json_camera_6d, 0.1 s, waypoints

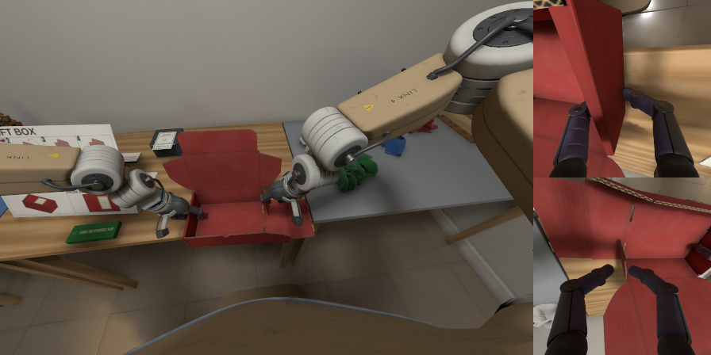R 24 70 533, -27 35 90, -96 2 -29, 21, tips 0 -20 145, 0 17 145. L -243 133 594, 22 46 86, -97 20 14, 6, tips 0 8 145, 0 -15 146. Base. Head -7 51. Camera 1369, 0 -63 -78
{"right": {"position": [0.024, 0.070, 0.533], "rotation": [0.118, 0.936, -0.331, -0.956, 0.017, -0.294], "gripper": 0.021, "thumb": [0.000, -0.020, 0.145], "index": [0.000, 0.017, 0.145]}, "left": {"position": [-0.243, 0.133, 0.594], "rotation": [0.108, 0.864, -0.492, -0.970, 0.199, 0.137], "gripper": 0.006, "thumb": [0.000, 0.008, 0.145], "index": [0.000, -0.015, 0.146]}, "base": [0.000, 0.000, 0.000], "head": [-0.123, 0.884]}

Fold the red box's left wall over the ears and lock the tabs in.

{"right": {"position": [0.006, 0.075, 0.554], "rotation": [0.217, 0.945, -0.246, -0.950, 0.146, -0.277], "gripper": 0.026, "thumb": [0.000, -0.022, 0.146], "index": [0.000, 0.021, 0.146]}, "left": {"position": [-0.243, 0.134, 0.594], "rotation": [0.115, 0.863, -0.492, -0.970, 0.203, 0.130], "gripper": 0.000, "thumb": [0.000, 0.004, 0.142], "index": [0.000, -0.009, 0.144]}, "base": [0.000, -0.001, 0.000], "head": [-0.123, 0.884]}
